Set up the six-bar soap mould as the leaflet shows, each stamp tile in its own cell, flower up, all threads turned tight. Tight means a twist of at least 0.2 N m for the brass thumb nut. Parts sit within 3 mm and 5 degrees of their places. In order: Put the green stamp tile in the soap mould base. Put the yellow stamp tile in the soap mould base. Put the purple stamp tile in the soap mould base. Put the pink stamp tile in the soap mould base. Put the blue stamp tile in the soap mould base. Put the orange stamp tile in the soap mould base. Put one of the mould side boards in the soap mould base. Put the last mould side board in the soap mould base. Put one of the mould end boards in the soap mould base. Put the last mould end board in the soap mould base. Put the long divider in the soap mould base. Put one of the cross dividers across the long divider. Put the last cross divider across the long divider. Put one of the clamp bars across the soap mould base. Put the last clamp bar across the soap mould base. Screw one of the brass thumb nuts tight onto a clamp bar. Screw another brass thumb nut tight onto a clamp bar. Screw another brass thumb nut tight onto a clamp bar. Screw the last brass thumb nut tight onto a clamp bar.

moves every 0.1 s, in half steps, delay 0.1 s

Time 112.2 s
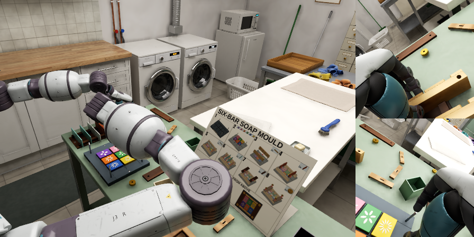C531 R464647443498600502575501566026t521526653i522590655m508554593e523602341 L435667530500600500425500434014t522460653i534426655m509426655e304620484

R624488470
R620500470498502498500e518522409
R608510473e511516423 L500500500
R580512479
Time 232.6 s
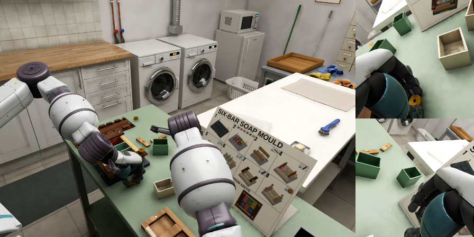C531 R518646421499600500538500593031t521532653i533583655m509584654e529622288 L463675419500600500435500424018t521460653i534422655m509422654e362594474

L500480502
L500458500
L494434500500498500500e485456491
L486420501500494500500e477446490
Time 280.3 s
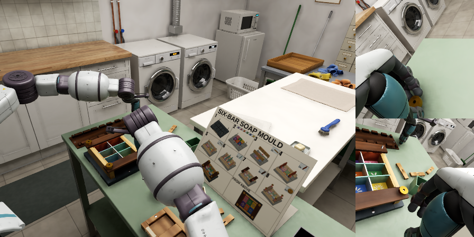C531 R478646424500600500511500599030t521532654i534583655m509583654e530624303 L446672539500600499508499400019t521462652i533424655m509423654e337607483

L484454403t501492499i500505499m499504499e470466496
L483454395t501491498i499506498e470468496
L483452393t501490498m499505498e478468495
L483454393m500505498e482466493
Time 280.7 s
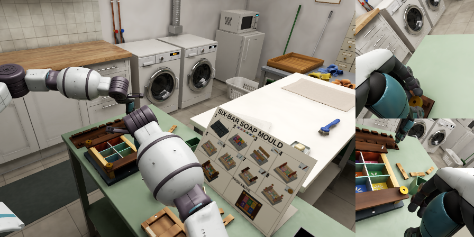C531 R478646424500600500511500599030t521532654i534583655m509583654e530623303 L443662518500600500507500400018t521462653i534425655m508423654e330600482

L483456393t501489497i499506498e486470493
L485452393e495468492
L484458399e497470492
L486472411e503474492
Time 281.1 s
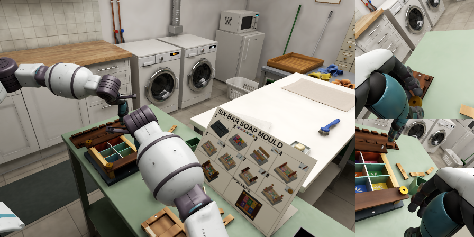C531 R478646424500600500511500599030t521532654i534583655m509583654e530624303 L439652495501600501507501400018t521462653i534425654m509423654e326593481

L490494441
L496516470
L499518490
hold
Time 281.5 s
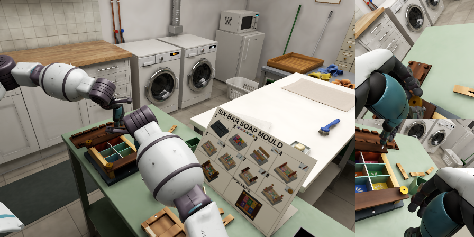C531 R478646424500600500511500599030t521532654i534583655m509583654e530624303 L437652484500600500507500400018t521462653i534425654m509423654e326591480

L500498498
hold
hold
hold
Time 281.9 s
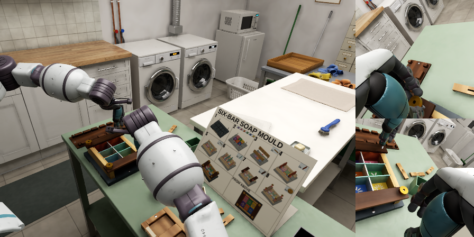C531 R478646424500600500511500599030t521532654i534583655m509583654e530624303 L437652484500600500507500400018t521462653i534425654m509423654e326591480

L502514500
L504524498
L504524498
L502516498
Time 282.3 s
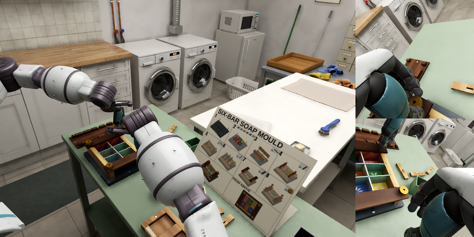C531 R478646424500600500511500599030t521532654i534583655m509583654e530624303 L437655484500600499507499400018t521462653i534425654m509423654e327593481

L500510500
hold
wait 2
L498502502t501492498i499504499m500504499
L496500506t500497500i500501500m500501500
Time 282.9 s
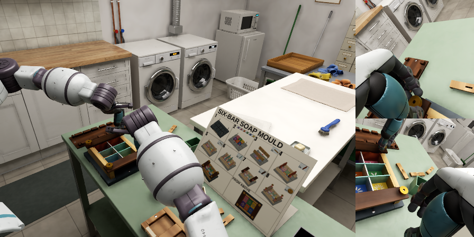C531 R478646424500600500511500599030t521532654i534583655m509583654e530624303 L437657484500600500507500400018t521462653i534425654m509423654e327594481

L497500510t499500500i500499500m500499500
L497502512t500500499
L495502518t500499499i500498500m500498500
R500500502 L491502521t500498499i500498500m500498500e488496499
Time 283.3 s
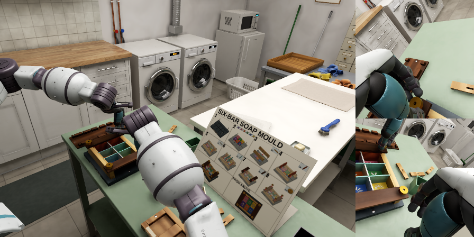C531 R478646424500600500511500599030t521532654i534583655m509583654e530624303 L437656485500600499507499400024t521468653i534424654m509423654e326594481

L481502521t500497499i500496500m500496500
L471502520m500496500
L476504529t500491498
L490502535t501489498
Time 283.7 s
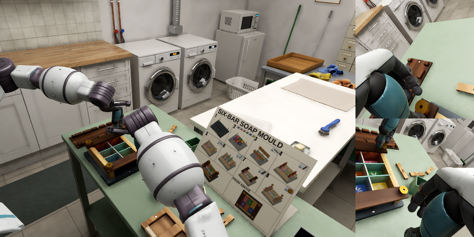C531 R478646424500600500511500599030t521532654i534583655m509583654e530623303 L434656488500600499507499400034t520474654i534421654m509419654e322594481

L510502533t502489498
L529500522502498500500t504491499
L540500507t505494499e536494498
L543500493t506499501e542492497
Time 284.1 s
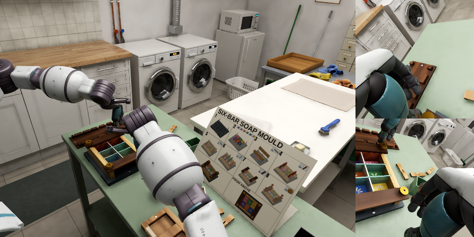C531 R478646425500600500511500599030t521532654i534583655m509583654e530624303 L435657494499600500508500400021t518460651i534420654m509418654e324595481

L531502480t506505502e536492496
L516502473t504508502
L500500472t501509502
L487500477t498510502
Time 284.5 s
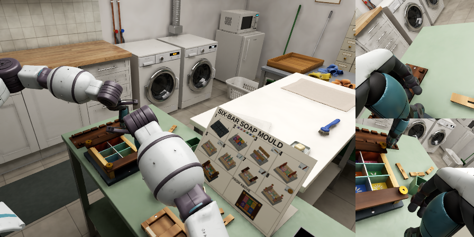C531 R478646424500600500511500599030t521532654i534583655m509583654e530623303 L441657490499600500508500400020t526459651i534420654m509418654e330594481

L477500486t496510502
L468502496t493509501
L462502504t491505500
L461500514t490499499
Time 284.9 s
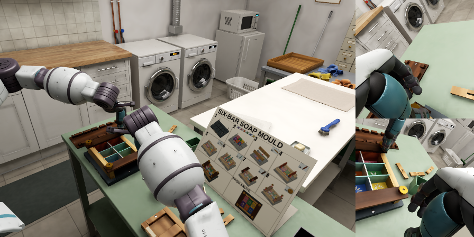C531 R478646424499600500511500599030t521532654i534583655m509583654e530623303 L438657487500600500508500400033t529472654i534420654m509418654e327594481

L472500526t491494499
L490500533t495491499
L510502531t499491499e504494498
L527500520t501493499e524492498
